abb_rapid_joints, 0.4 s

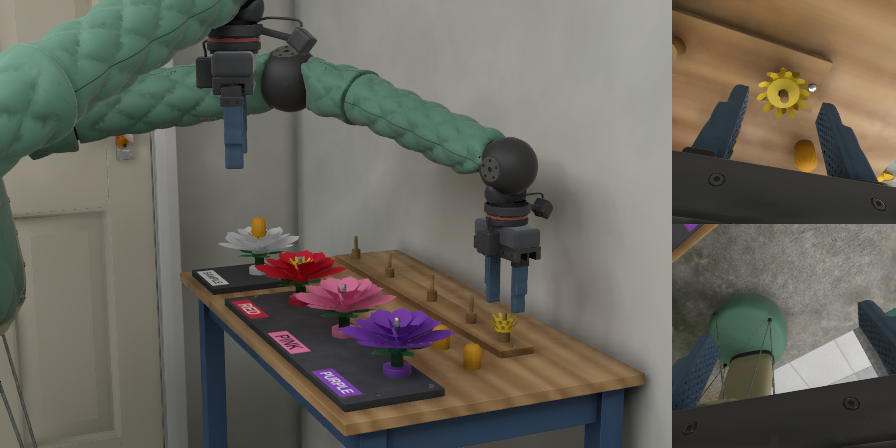R joints 116 72 -85 125 -66 109 -123, 547 -372 362, 0 0 -100, 0 -100 0, 110. L joints 100 10 -110 66 107 -77 77, 939 -71 79, 0 0 -100, 42 -91 0, 54. Torso joints 542. Camera 612 -1720 565, 4 98 -21, 100 -4 -1
T_ROB_R: MoveAbsJ [115.6,71.6,-85.3,124.8,-66.5,108.5,-122.6], vmax, fine, tool0;
T_ROB_R: g_MoveTo 110.0;
T_ROB_L: MoveAbsJ [100.2,9.7,-110.5,65.9,106.7,-77.0,77.3], vmax, fine, tool0;
T_ROB_L: g_MoveTo 54.3;
Set_torso [542.4];

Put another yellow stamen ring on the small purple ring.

T_ROB_L: MoveAbsJ [99.8,9.8,-110.5,66.0,106.4,-76.8,77.4], vmax, fine, tool0;
